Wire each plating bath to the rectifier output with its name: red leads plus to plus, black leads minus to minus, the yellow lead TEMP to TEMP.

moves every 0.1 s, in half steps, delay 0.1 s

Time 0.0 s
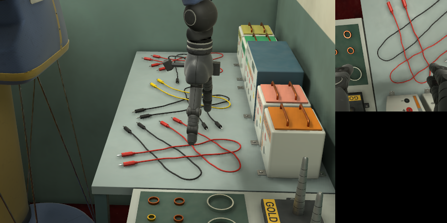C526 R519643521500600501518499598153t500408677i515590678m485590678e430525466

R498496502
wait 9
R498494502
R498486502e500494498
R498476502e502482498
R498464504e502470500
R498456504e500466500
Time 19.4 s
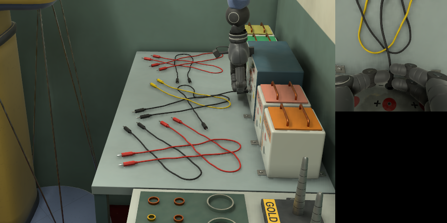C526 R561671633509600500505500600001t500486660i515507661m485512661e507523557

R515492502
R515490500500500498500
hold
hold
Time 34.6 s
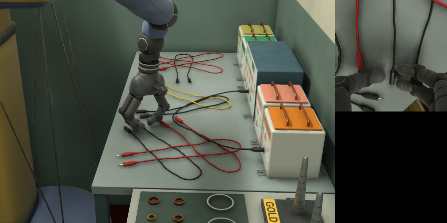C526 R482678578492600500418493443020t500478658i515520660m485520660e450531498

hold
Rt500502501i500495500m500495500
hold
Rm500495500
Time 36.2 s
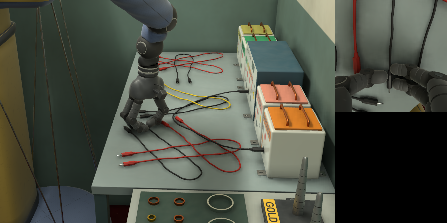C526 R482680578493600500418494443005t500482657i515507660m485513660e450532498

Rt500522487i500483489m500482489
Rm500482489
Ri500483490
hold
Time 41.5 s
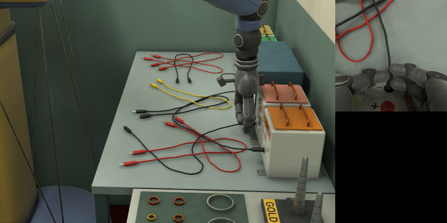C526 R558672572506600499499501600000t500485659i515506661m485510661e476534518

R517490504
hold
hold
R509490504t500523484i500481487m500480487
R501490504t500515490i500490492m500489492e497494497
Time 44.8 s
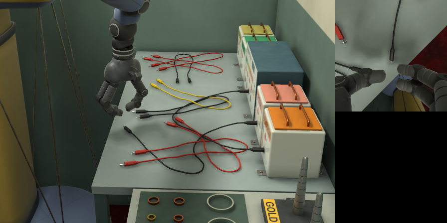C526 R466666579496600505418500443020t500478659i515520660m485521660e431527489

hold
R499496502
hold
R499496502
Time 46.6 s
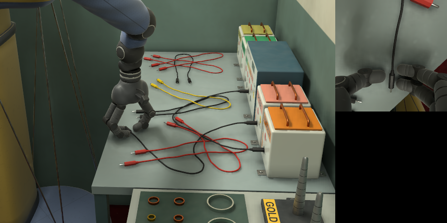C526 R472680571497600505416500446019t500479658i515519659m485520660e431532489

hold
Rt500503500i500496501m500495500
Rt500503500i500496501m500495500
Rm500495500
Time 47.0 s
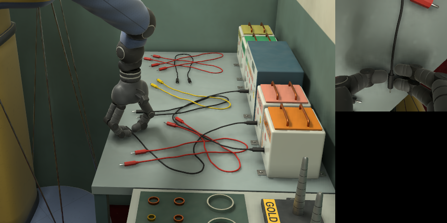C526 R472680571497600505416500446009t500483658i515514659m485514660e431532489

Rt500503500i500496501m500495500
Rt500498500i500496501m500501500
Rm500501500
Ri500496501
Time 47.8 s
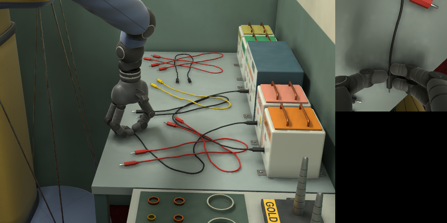C526 R472680571497600505416500446006t500482658i515507659m485513660e431532489

Rt500505498i500498499m500496498
Rt500514493i500492495m500489494
Rt500522487i500486490m500483490
Rt500522487i500484490m500482490
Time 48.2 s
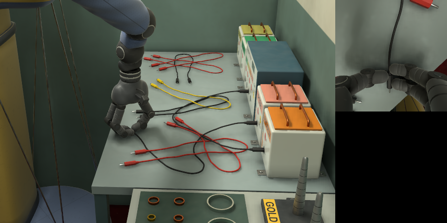C526 R472680571497600505416500446002t500485657i515506659m485511659e431532490

Rt500519488i500485491m500484491
Rt500519488i500484491
Rt500520487i500483490m500483490
hold
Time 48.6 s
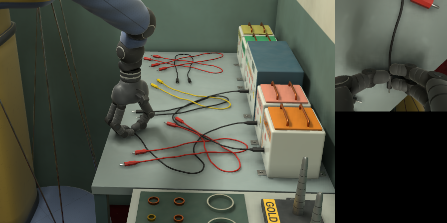C526 R472680571497600506416500446001t500486657i515506659m485511659e431532489

hold
R499464502500502500500t500521486i500482489m500482489e488478493
R502426501500506500500
R517396502500518500500t500519488i500483490m500483491
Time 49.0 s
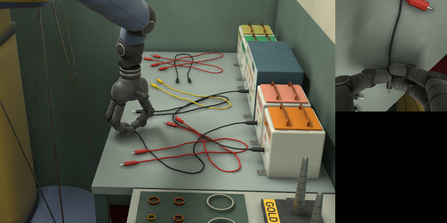C526 R473672571497600506415501447000t500486658i515506660m485511659e428528488

R533392500498534500500t500521485i500482488m500481489
R562412499498552500500
R588444498500564502500t500522485i500481488e529476509
R605470498500570502500
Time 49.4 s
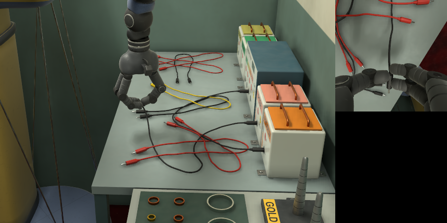C526 R485655571499600507402501480000t500486658i515506660m485511660e428522488

R607484498500572500500
R601492501500574500500
R601494507500574498500e558502524
R598496520500572498500e570502534
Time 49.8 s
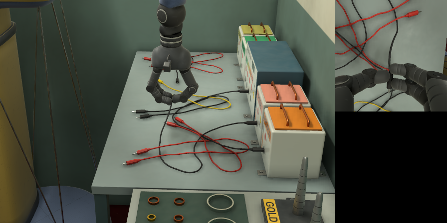C526 R508653571502600507406499534000t500486658i515506660m485511660e440521493

R596496535500572498500e576504538
R585496557500574498500
R573496574499574496500
R556498589497574497500
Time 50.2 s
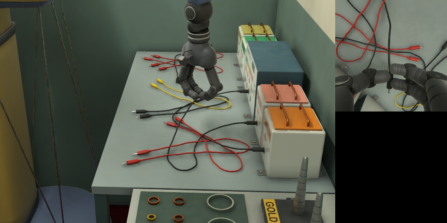C526 R527653582506600505437500578000t500486658i515506660m485511660e458523503

R542496599500574498500e584520561
R533498605500572498500e585516567
R529502604500570498500e582522572
R535514607500562498500e582530578
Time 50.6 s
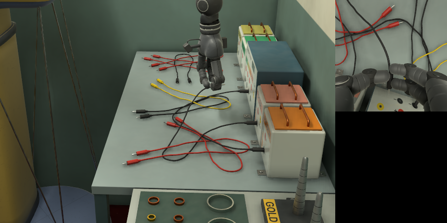C526 R536653603508600501486500599000t500486658i515506660m485511660e477526518

R548528601500552498500e579538585
R562550575500534498500e565540576
R568566540500518498500e544546561
R559560514e524540539
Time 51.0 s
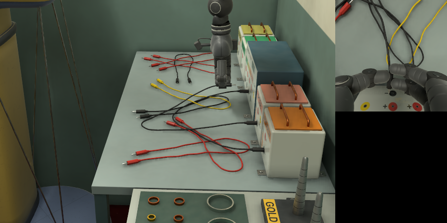C526 R547662618508600498512501599000t500486658i515506660m485511660e490532532

R539546500e512528522
R520522497501500498500
hold
Rt500521485i500482488m500481489
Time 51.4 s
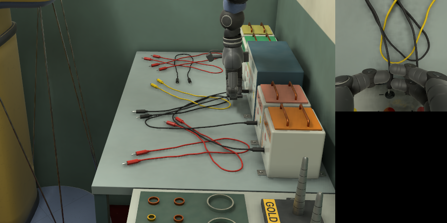C526 R554670619508600499514500599000t500486658i515506660m485511660e494538538

Rt500518488i500484490m500484491
Rt500516490i500486492m500485492
hold
R498498500i500486491
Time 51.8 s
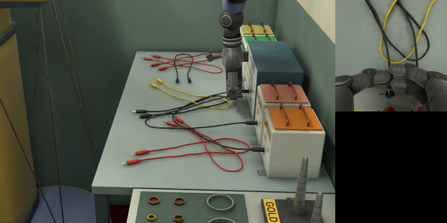C526 R554670619509600499514500599000t500486659i515506661m485510661e494538538

R496500501
R496498501
hold
hold
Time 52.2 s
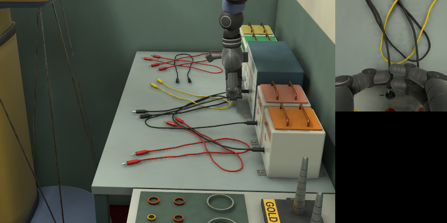C526 R554670619509600499514500599000t500486659i515506661m485510661e494538538

hold
R500498502500494500500
R504502501500482502500
R508504498500478502500
R508502500500486502500
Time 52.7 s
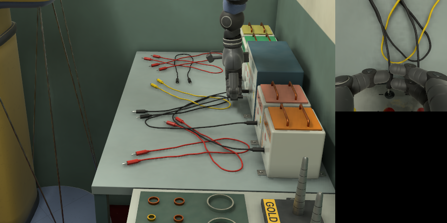C526 R555671619508600500506500600000t500486659i515506661m485510661e494538538

R508502500t500517489
R509502502
R509502502
R509500502
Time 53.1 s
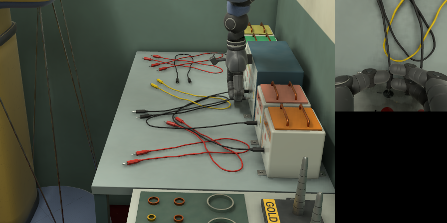C526 R557672618507600500502500600000t500486659i515506661m485510661e495539539

R508496500
R508496500t500518488i500485490m500485491
R513496501t500520487i500483489m500483490
R515496500t500523484i500480487m500480488
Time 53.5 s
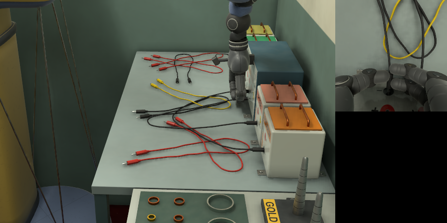C526 R559672618507600500502500600000t500486659i515506661m485510661e495539540

R516492500
R519492501
R519492501
R519492501
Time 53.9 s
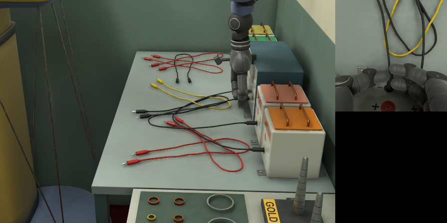C526 R560672618507600500502500600000t500486659i515506661m485510661e495539541

R519492501500500498500
hold
hold
R509492502500500498500t500522485i500483488m500482488
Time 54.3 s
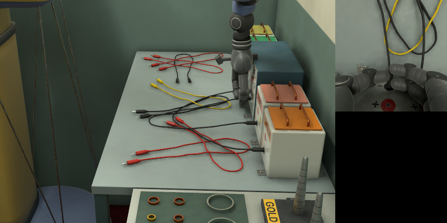C526 R561672618507600500502500600000t500486659i515506661m485510661e496539541

R502492501t500512492i500494494m500492493
R500494502t500499498i500508498m500504497
Rt500493501i500514500m500510499
R501492504t500491501i500514500m500510500
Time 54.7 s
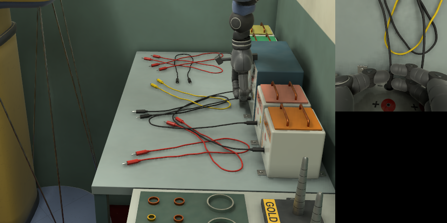C526 R561671618507600500502500600006t500484658i515512659m485513659e496538541

R495490503t500492501m500508501
R482472502t500497499i500504500m500503500e498482492
R468450502t500500499
R438434501500496500500i500499500
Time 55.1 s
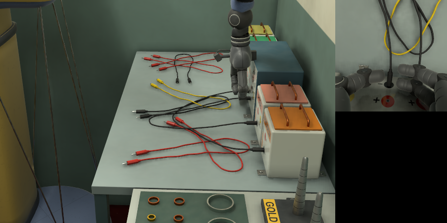C526 R558666618508600500502500600021t500477659i515521660m485521660e495535538

R411432500500488502500t500497500i500503500m500503500
R401450490503464503500t500488501i500511500m500512500
R405470483505438505500t500484505i500520509m500520509e449476439
R415484476508424506500t500481514i500521516m500521516e448480443
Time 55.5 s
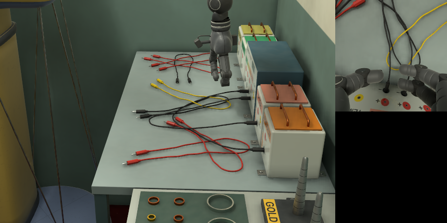C526 R539655616507600504476498597039t500469660i515530662m485530662e485528526

R426490476508418508500t500483517e455484454
R432494474507416511500t500488512e464486464
R432496476505416511500i500505504m500505504e475484475
R434494476503416512500e483484484
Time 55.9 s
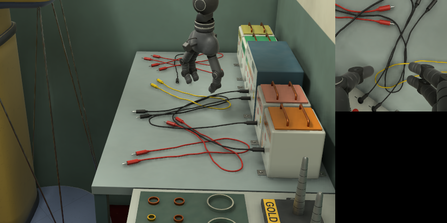C526 R525654611498600509430492571071t500452676i515545676m485545676e479525519

R434496476503416512500e492484492
R432498474501416510500t500499500
R433498472499416511500
R435500471497418511500
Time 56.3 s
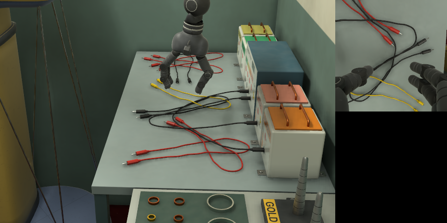C526 R509654604485599504401485508077t500450677i515549678m485549678e476521516

R434502469496418509500e516486513
R432508460494420508500
R434514453494428508500
R451524446495454505500
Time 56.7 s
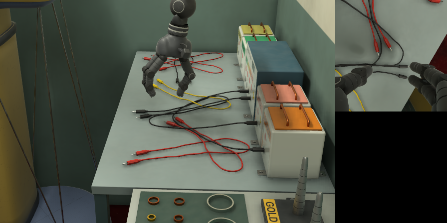C526 R495656595481598490414479453077t500450677i515549678m485549678e477519517

R476530448497478503500
R492520467
hold
hold
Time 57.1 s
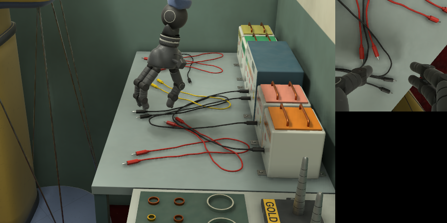C526 R492661587481597488420477445077t500450677i515549678m485549678e474521514

hold
hold
hold
R505498488
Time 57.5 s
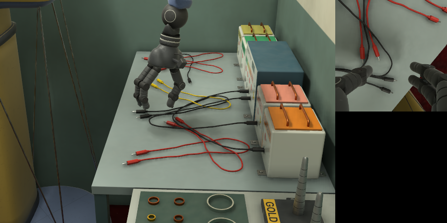C526 R492661588481597487419477446077t500450677i515549678m485549678e474521514

R515500478e486492487
R518512475
R517524477
R509532485
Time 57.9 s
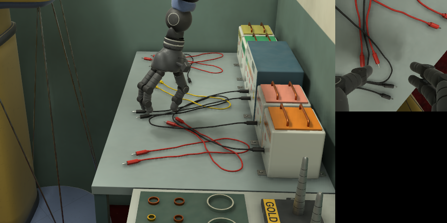C526 R496664582481597487419477446077t500450677i515549678m485549678e473521513

R503534495
R498530500
R499520504501500498500
R504508507
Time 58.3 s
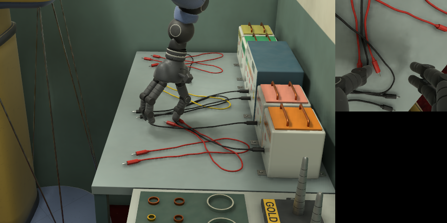C526 R497671581481597488419477446077t500450677i515549678m485549678e473525514

R509502512
R518500516
R525500518
R527500518e524498523
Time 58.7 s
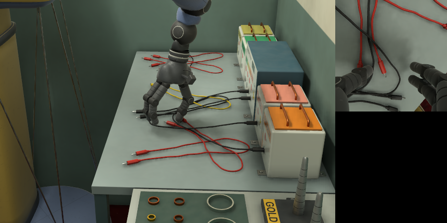C526 R500672584481598488419478445076t500450677i515549678m485549678e476526517

R527498518e524496523
R527498516t500499500e519500518
R522496513e511506512
R512480507e505492505
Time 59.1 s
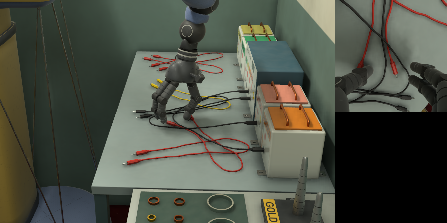C526 R506672587481598488419478446076t500451677i515549678m485549678e480525520

R503462505t500504495i500496497m500496497e494484493
R502454508503506497500t500509489i500488485m500488485e481482480
R505456513506512492500t500512484i500486483m500486483
R508474525512518489500t500512486i500488486m500488486
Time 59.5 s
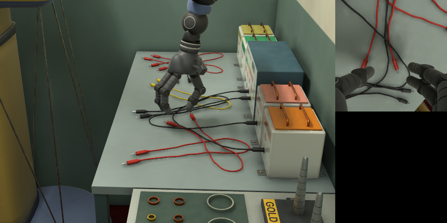C526 R508664589484598491416481449056t500459667i515537666m485537666e477521517

R515492533515522486500t500509492i500490494m500490494
R518504539516524483500i500490498m500490498
R519508541514522484500t500503499i500488500m500488500
R518510539511518487500t500504500i500495500m500495500
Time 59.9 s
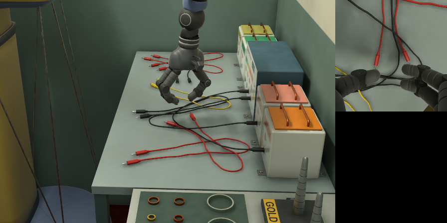C526 R512664596494600503408496462035t500468659i515525660m485525660e472524512

R516510537506512492500t500505500i500495500m500495500
R508506525t500506500
Rt500505500
Rt500504500
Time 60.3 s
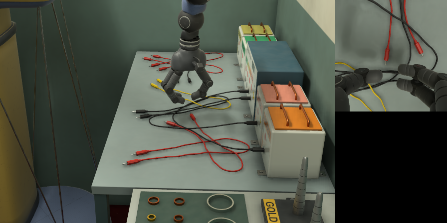C526 R515666601497600506406499467025t500473659i515521660m485521660e473526514

Rt500504500
R500500498t500502499i500497499m500497499
R514514482502506500500i500499499m500499499
R528532464502510500500t500504497i500496498m500496498
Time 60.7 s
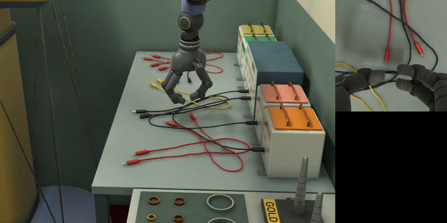C526 R515666601497600507406500467020t500477658i515520660m485520660e472526513

R526548464500512500500t500501501i500501501m500501501
R520552474500512498500i500501501
R509544487m500502501
R503530497
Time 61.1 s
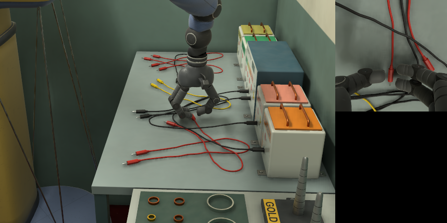C526 R521678593498600507403500475019t500479659i515519660m485519660e470533512

R499514502
hold
R497502503t500505500i500496501m500495500
hold
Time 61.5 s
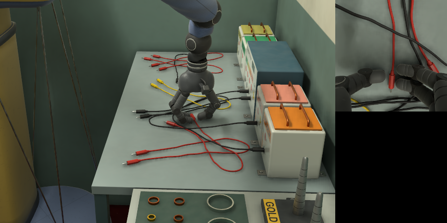C526 R521679593499600507403500475017t500480658i515518659m485519660e471534513

Rt500505500
Rt500503500i500497501m500495500
Rt500503500i500497501m500495500
Ri500497502m500495500
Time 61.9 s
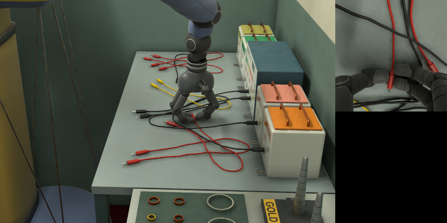C526 R521679593499600507403500475007t500485658i515514659m485514660e471534513

Rt500498501i500497502m500501500
Ri500496501
Ri500496501
Ri500496501
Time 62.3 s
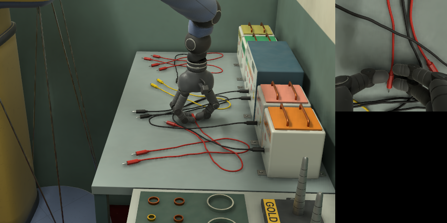C526 R521679593499600507403500475007t500484658i515511659m485514660e471534513

Ri500496501
Ri500496501
Ri500496501
Rt500505498i500498499m500496498
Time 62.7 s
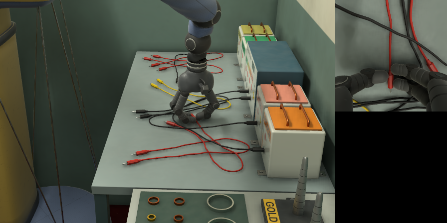C526 R521679593499600507403500475006t500483658i515508659m485515660e471534513

Rt500513493i500492495m500489494
Rt500521487i500486491m500483490
Rt500521486i500484490m500482489
Rt500519487i500484491m500483490
